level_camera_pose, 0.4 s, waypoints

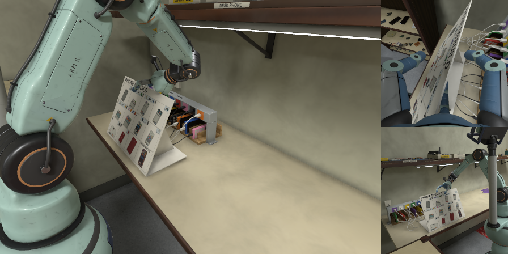R -181 284 846, -72 54 44, 69 46 56, 86, tips 0 -50 147, 46 26 147, -43 26 147. Base. Camera 536, 0 46 89, 100 -1 0
R455571462428554544569546556086t500500500i500500500m500500500 B500500500

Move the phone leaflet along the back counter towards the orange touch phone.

R468571446429554544569546556087t500498500m499500500
